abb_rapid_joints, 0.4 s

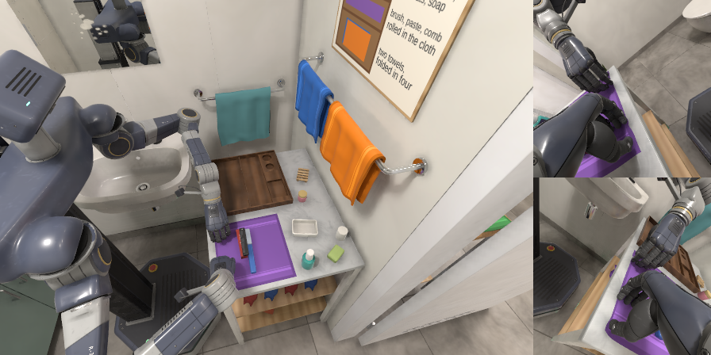R joints 78 66 -97 109 97 -72 -63, 348 -195 15, 0 0 -100, 0 100 0, 35, tips 15 22 125, 21 71 125, 4 72 126, -12 72 121, -28 74 110. L joints 35 72 -101 108 79 -49 -17, 347 -22 14, 0 -1 -100, -1 100 -1, 23, tips 16 -30 123, 20 -69 125, 4 -68 125, -13 -65 121, -28 -67 109. Torso joints 509. Base. Camera 429 -530 850, 15 66 -74, 97 -23 -1
T_ROB_R: MoveAbsJ [78.0,65.5,-97.4,108.8,96.8,-72.5,-62.7], vmax, fine, tool0;
T_ROB_R: g_MoveTo 34.7;
T_ROB_R: Set_thumb [15.1,21.8,124.8];
T_ROB_R: Set_index [21.2,71.3,125.3];
T_ROB_R: Set_middle [3.5,71.7,125.6];
T_ROB_R: Set_ring [-12.4,72.0,121.3];
T_ROB_R: Set_little [-27.9,74.1,109.6];
T_ROB_L: MoveAbsJ [34.5,71.6,-101.5,107.9,79.1,-49.1,-17.5], vmax, fine, tool0;
T_ROB_L: g_MoveTo 23.1;
T_ROB_L: Set_thumb [15.5,-30.1,123.3];
T_ROB_L: Set_index [20.5,-68.6,124.8];
T_ROB_L: Set_middle [4.4,-67.9,124.7];
T_ROB_L: Set_ring [-12.5,-65.2,121.4];
T_ROB_L: Set_little [-27.8,-67.4,109.4];
Set_torso [509.4];
Set_base [0.0,0.0,0.0];

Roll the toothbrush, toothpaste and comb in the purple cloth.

T_ROB_R: MoveAbsJ [77.3,65.1,-97.7,109.0,96.2,-72.0,-61.8], vmax, fine, tool0;
T_ROB_R: g_MoveTo 18.9;
T_ROB_R: Set_thumb [14.9,29.9,124.7];
T_ROB_R: Set_index [21.2,62.6,125.3];
T_ROB_R: Set_middle [4.5,62.3,125.2];
T_ROB_R: Set_ring [-12.4,64.8,121.3];
T_ROB_R: Set_little [-27.3,66.9,109.6];
T_ROB_L: MoveAbsJ [33.4,71.5,-101.1,107.5,78.6,-49.2,-16.6], vmax, fine, tool0;
T_ROB_L: g_MoveTo 2.6;
T_ROB_L: Set_thumb [16.8,-42.4,120.3];
T_ROB_L: Set_index [20.5,-58.8,122.9];
T_ROB_L: Set_middle [4.4,-60.5,124.0];
T_ROB_L: Set_ring [-12.5,-60.7,121.4];
T_ROB_L: Set_little [-27.8,-62.9,109.4];
